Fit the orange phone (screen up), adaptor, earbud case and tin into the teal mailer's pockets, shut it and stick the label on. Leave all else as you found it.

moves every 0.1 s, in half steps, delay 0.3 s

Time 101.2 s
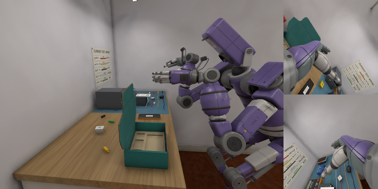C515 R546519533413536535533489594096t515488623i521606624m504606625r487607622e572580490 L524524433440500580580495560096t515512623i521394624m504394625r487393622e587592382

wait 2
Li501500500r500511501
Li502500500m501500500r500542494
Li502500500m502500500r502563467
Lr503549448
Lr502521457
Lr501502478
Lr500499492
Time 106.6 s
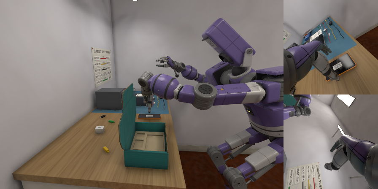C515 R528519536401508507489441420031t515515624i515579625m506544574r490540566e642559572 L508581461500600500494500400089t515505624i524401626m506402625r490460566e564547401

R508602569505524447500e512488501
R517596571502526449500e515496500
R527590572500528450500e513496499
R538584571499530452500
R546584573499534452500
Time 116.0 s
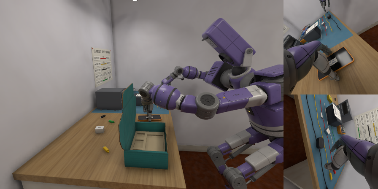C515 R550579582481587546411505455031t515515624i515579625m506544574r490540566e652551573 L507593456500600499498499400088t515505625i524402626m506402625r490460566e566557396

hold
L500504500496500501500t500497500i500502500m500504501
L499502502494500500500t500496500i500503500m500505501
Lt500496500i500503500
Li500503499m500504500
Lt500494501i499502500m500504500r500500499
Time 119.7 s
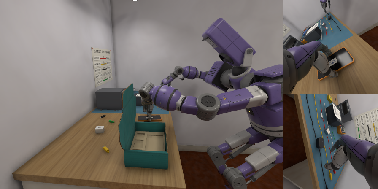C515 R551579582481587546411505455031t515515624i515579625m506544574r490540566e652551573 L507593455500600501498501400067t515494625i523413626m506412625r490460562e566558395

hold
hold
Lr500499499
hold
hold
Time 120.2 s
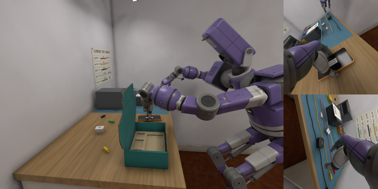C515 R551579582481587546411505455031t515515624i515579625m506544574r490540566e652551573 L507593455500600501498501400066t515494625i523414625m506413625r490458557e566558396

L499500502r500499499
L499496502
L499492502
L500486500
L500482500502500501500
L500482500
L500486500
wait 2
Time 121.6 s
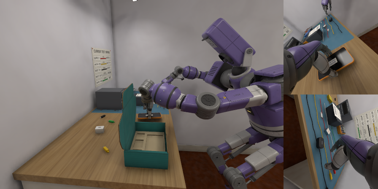C515 R550579582481587546411505455031t515515624i515579625m506544574r490540566e652551573 L507589456500600503498503400066t515494625i523413625m506413625r490457556e566556395

L525440443500468500500
L528450439501466498500
L529452435501464498500
L528454437499464498500
L526452437498464499500
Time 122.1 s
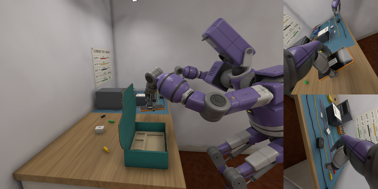C515 R550579582481587546411505455031t515515624i515579625m506544574r490540566e652551573 L512572446499600502519502402066t515494625i523413625m506413625r490457556e567553382

L526454439498464499500
L526456437501464498500
L522462438501464498500e527480447
L512474437498464499500e528482452
L500488435498464499500e526490460
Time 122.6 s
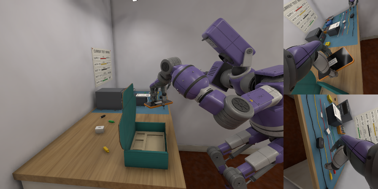C515 R550579582481587546411505455031t515515624i515579625m506544574r490540566e652551573 L519560429499600501551502414066t515494625i523413625m506413625r490457556e574551364

L487504436498464499500e527498464
L477518435498464499500
L471526435498464499500
L469530435500464500500
L467532434500464500500
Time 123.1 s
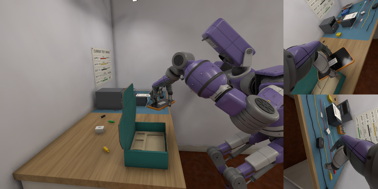C515 R550579582481587546411505455031t515515624i515579625m506544574r490540566e652551573 L520557411499600500577501436066t515494625i523413625m506413625r490457556e581548351

L468530437498464499500
L467532434498464499500
L468530437498464501500
L470528437498466501500
L474526445498470499500
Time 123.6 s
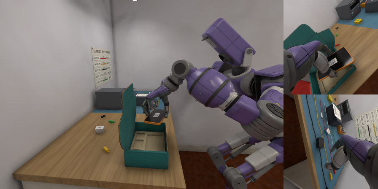C515 R550579582481587546411505455031t515515624i515579625m506544574r490540566e652551573 L511565394500600499594500465066t515494625i523413625m506413625r490457556e587551346

L484514468500480500500
L493504490
hold
hold
hold
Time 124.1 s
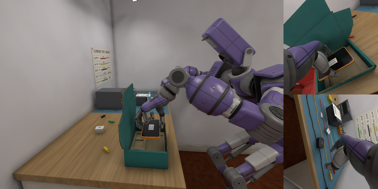C515 R550579582481587546411505455031t515515624i515579625m506544574r490540566e652551573 L505571381500600499599500489066t515494625i523413625m506413625r490457556e589553345

hold
L502520501498502501500
L501542502497502503500
L499550502
L500544500499500502500
L500538500e512512493
L501536498e510510494
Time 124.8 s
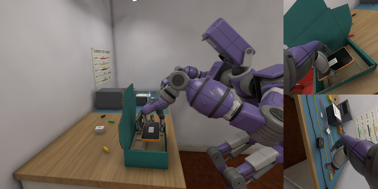C515 R550579582481587546411505455031t515515624i515579625m506544574r490540566e652551573 L505575381499600497599501488066t515494625i523413625m506413625r490457556e590555344

L500528500e507510496
L500522500e505508497
L500510500
hold
hold
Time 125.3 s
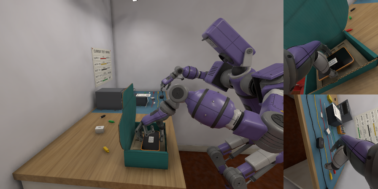C515 R550579582481587546411505455031t515515624i515579625m506544574r490540566e652551573 L505586381498600497599502488066t515494625i523413625m506413625r490457556e592559343

L500502500t501488499i500506500m499505499
L499506502502500501500t500499500i500501500m500501500
Lt500501500i500499500m500499500
L500500500t500501500i500498500m500498500
Lt500501500i500498500m500498500
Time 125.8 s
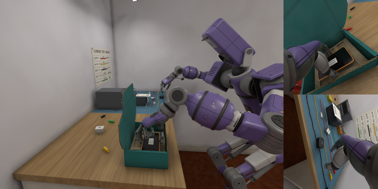C515 R550579582481587546411505455031t515515624i515579625m506544574r490540566e652551573 L505588381498600497599502488067t515494625i523413625m506413625r490457556e592559343

L498498499501500498500t500502500i500496500m500496500r500501502
L496496499499502487500r500501505
L496490501500502479500r500501505
L495488503499500475500r500501506
L496488501499500475500t500498500i500503500m500503500r500502506
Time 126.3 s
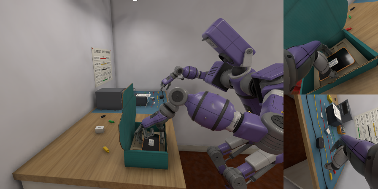C515 R550579582481587546411505455031t515515624i515579625m506544574r490540566e652551573 L505588381499600498599501488073t515497625i524409625m506409625r490458557e592560343

L498492501499502481500t500496500i500505500m500505500
L500496500501502488500i500505500m500505500
L504500499t500496500i500505500m500505500
L508500500t500496500i500501500
L511500499t500498500i500502500m500501500
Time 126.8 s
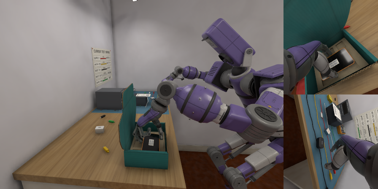C515 R550579582482587546411505455031t515515624i515579625m506544574r490540566e652551573 L504585381518598497597482487070t515496625i523411625m506411625r490460565e584555350

L509500496t501493500i500504500m500504500r500499498
L509500498
L509500498t500494500i500504500m500504500r500500497
L506500500t500503500i500498500m500498500r500500502
hold
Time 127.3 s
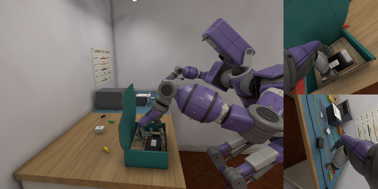C515 R550579582481587546411505455031t515515624i515579625m506544574r490540566e652551573 L507585381520598498597480487058t515489625i523417625m506416625r490460565e585555349

Lm500498500r500500502
hold
hold
L500476500
L500452500
L500432500
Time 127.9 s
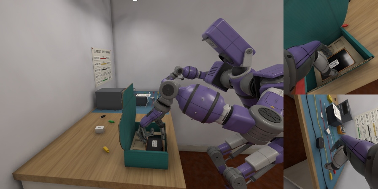C515 R550579582481587546411505455031t515515624i515579625m506544574r490540566e652551573 L508585381520598498597479487060t515490625i523416625m506416625r490460566e586555348

L500426500
L500428500
L500438500
L500464500498500499500
hold
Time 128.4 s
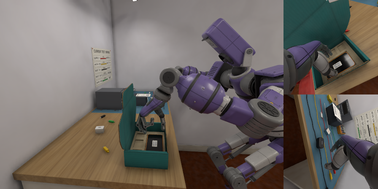C515 R550579582481587546411505455031t515515624i515579625m506544574r490540566e652551573 L508572381520598498597480487060t515490625i523416625m506416625r490460566e583550349

L500500500
hold
hold
Lt499503500i499497501m500505499
Lt500509501i497490501m499518490
Lt500516500i495485500m499536470
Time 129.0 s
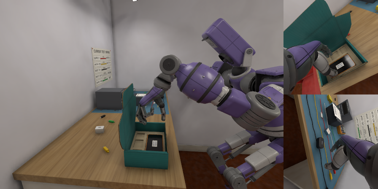C515 R550579582481587546411505455031t515515624i515579625m506544574r490540566e652551573 L508564381521598497597479487060t515490625i523416625m506416625r490460566e581545351

Lt500516499i494487499m500533456
Lt500512497i495490497m501518463
Lt500506498
hold
Lm500500498
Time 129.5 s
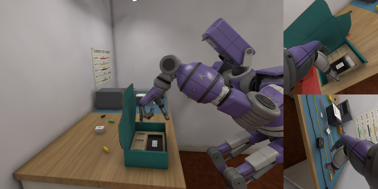C515 R550579582481587546411505455031t515515624i515579625m506544574r490540566e652551573 L508564381521598497597479487067t515508624i517398625m506455586r490460566e581545351

hold
hold
hold
R475500472504498501500 L505500476489496501500t500494501i499501500e510490488
R447502443507498504500 L509500453476492504500t500487501i499506500
R434502425509498505500 L510500436470492504500t500484501i500510500
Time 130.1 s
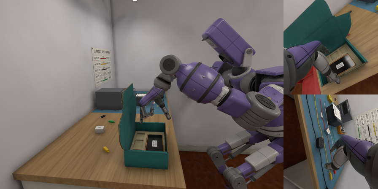C515 R550579582481587546411505455031t515515624i515579625m506544574r490540566e652551573 L508564381521598497597479487070t515512623i516399625m506456574r490460566e581545351

R432502425509498505500 L510502436468492503500t500486501i500506499
R429502422509496505500 L509500438468492503500t500493500i500503498
R433502423509496505500 L508502448474492503500t500495500i500506499
R436502426507496504500 L505500468485496502500t500496500i500504500
R443500436507496504500 Li500505500
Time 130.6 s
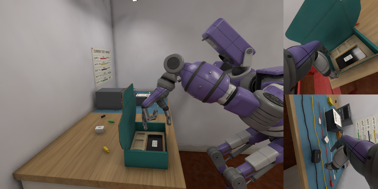C515 R540580570479584551411505454031t515515624i515579625m506544574r490540566e639545574 L509564370519596482598480495050t515497624i515409627m506456574r490460566e585543347

R467500464 Lt500496500i500503500
R489502487 Lt501490499i501511499m500500498r500500498
R500500500 Lt500498500i500503500m501500500r500501500
Lt500503500i500498500m500500501r500500501
Lm500500501
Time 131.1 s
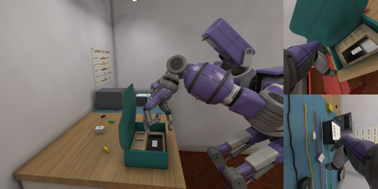C515 R522580551475579556412506452031t515515624i515579625m506544574r490540566e621536572 L511564361518593468598481502038t515489624i515416625m506456574r490460566e587543345

L500500500
R499510504
R497530510499496502500
R496544515500494500500
R496544515
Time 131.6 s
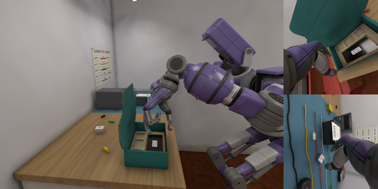C515 R522580551474579556412505452031t515515624i515579625m506544574r490540566e621536572 L511564361518593468598481502037t515489624i515418625m506456574r490460566e587543345

R495538511t500506500i500495500
R495530509t500512500i500489500
R498520508t500512500i500489500
R499508502t500501500i500499500
Rt501504499i501495499m500500499r500500499
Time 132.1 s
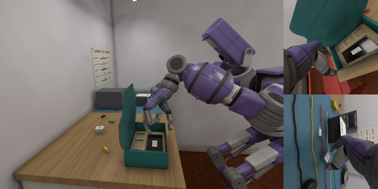C515 R521589554473579555414505450030t515516624i515578625m506544574r490540566e621538572 L511564361518593468598481502037t515489624i515418625m506456574r490460566e587543345

Rt502510498i502490498m500500497r500500497
Rt501513497i501487497
Rm500500497r500500497
Rt501513497i501487497m500500497r500500497
Rm500500497
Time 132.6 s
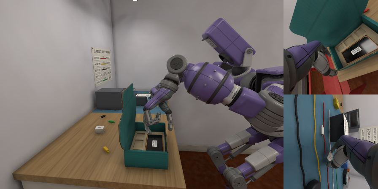C515 R521592555473579555414505450017t515524624i516570625m506544573r490540565e621538572 L511564361518593468598481502037t515489624i515418625m506456574r490460566e587543345

Rm500500497r500500497
R500490500
R500474500t501513497m500500497r500501497
R501456498
R501444496m500500497r500501498
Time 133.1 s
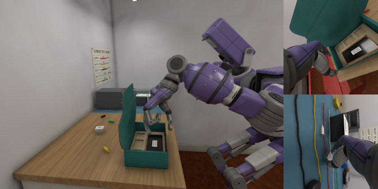C515 R521592555473579555414505450016t515525624i515569625m506544568r490540560e621538572 L511564361518593468598481502037t515489624i515418625m506456574r490460566e587543345

R510436494
R523432494
R530438498m500501499r500501499
R533452501
R525472501
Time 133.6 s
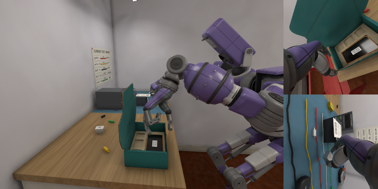C515 R522580554473579555414505450016t515525624i515569625m507544564r490542557e622537573 L511564361518593468598481502037t515489624i515418625m506456574r490460566e587543345

R512488501
R502498501502500501500
R500500500
R500500500500500500500
hold
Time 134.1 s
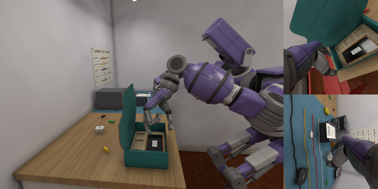C515 R528569554472579555414505450017t515525624i515569625m506545563r490543556e627538574 L511564361518593468598481502037t515489624i515418625m506456574r490460566e587543345

hold
R503498503500502500500
R505498505
R506498508500504500500
R510498509500504500500
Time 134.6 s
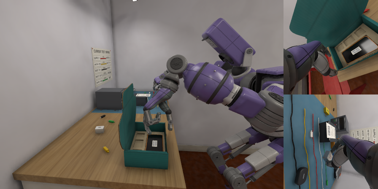C515 R528569554472579555414505450017t515525624i515569625m506545563r490543556e627538574 L511564361518593468598481502037t515489624i515418625m506456574r490460566e587543345

R511498512500504500500
R511500512500504500500
R514500510500506500500
R514500510500506500500
R514502510500506500500t499513497i502487497e508516500 Le502500501
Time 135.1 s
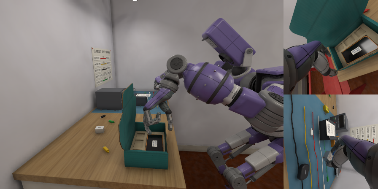C515 R531569557474579556412505453017t515525624i515569625m506545563r490543556e629539574 L511564361518593468598481502037t515489624i515418625m506456574r490460566e587543345

R515504506501506498500e507518498
R514504502500506500500e504522499 Le500498500
R513508499501504498500e504520499
R508508494t502513497e501520498
R508510488501502498500e496520499
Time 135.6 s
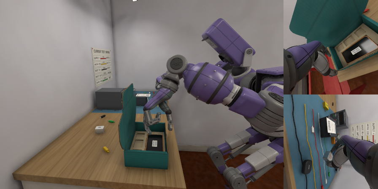C515 R535569559478579558410506457017t513525624i515569625m506545563r490543556e632543574 L511564361518593468598481502037t515489624i515418625m506456574r490460566e587543345

R504506480e488522497
R501506475500498500500e487520496
R496502472e486510498
R497504468500496500500e482508497
R494498469500494500500e482508497
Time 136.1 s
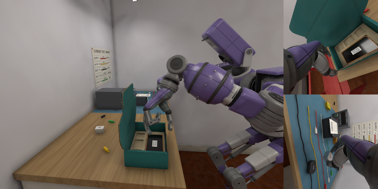C515 R537571556479579558409506459017t513525624i515569625m506545563r490543556e631549574 L511564361518593468598481502037t515489624i515418625m506456574r490460566e587543345

R492498469500494500500e475518493
R491498464500492500500e470530489
R489494457500490500500e461534485
R488492453500490500500t503513497e457530484
R486486446500488500500e451524482
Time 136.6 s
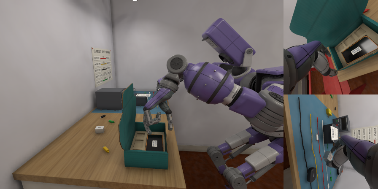C515 R536572549477578558411506456017t513525624i515569625m506545563r490543556e626552573 L511564361518593468598481502037t515489624i515418625m506456574r490460566e587543345

R487482444500486500500e451514482
R487478444500486500500e454502485
R488476447500486500500e456494486
R489474449500486500500e460488487
R493474452500488500500e462484487
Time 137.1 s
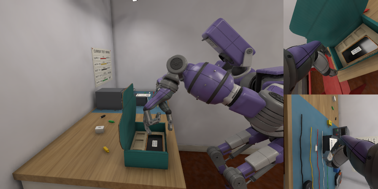C515 R532568534470578555416507445017t515525624i515569625m506545563r490543556e615559568 L511564361518593468598481502037t515489624i515418625m506456574r490460566e587543345

R496474457500488500500e468482489
R496476463500490500500e474480490
R497478468498490499500e476478489
R497480472498492499500e481480493
R498482477500494500500e483482493
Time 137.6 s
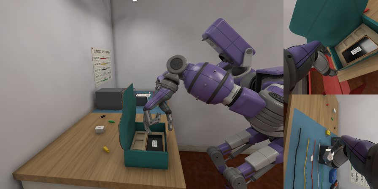C515 R530561521464578551423507436017t515525624i515569625m506545563r490543556e604556565 L511564361518593468598481502037t515489624i515418625m506456574r490460566e587543345

R499484481500496500500e485484494
R500488485500496500500e490488497
R500492492e496490499
R501496496500498500500
R501498498
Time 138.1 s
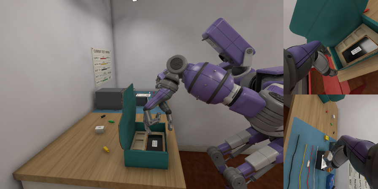C515 R529557514462578549427507432017t515525624i515569625m506545563r490543556e599551563 L511564361518593468598481502037t515489624i515418625m506456574r490460566e587543345

hold
hold
hold
R492498462500494500500 L494468486492498506500
R482496424501486498500 L487436473486494513500
R475494404501484498500 L482422468485494517500
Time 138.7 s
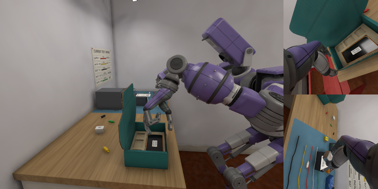C515 R529556513461578549428507431017t515525624i515569625m506545563r490543556e598549563 L511564361518593468598481502037t515489624i515418625m506456574r490460566e587543345

R475494397502482499500 L483418466482494518500
R477494398502482501500 L483416464482492518500
R476494395500482500500 L483414464482492518500
R476494395500482500500e444490428 L481414463481494517500
R476496400502482501500 L483418466481494517500e497460510
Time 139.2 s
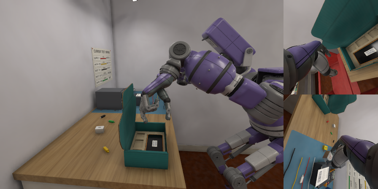C515 R524555494457578545436509423017t515525624i515569625m506545563r490543556e583551550 L507549354510590458599493508037t515489624i515418625m506456574r490460566e586536346

R475496397502482501500 L483414466482494520500
R475498397500482500500 L483416466482494518500
R476506395501480498500 L483420466482494518500
R476510402500482500500 L483432470485494515500
R476518402500482500500 L490458483491498510500
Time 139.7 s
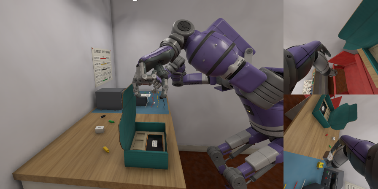C515 R518553467451578539449510414017t515525624i515569625m506545563r490543556e569549531 L502525344499583445598511514037t515489624i515418625m506456574r490460566e585526349

R476524402500482500500
R475528399500482500500 L501500498498500501500
R475528404500482500500
R476530402500482500500
R476530402500482500500
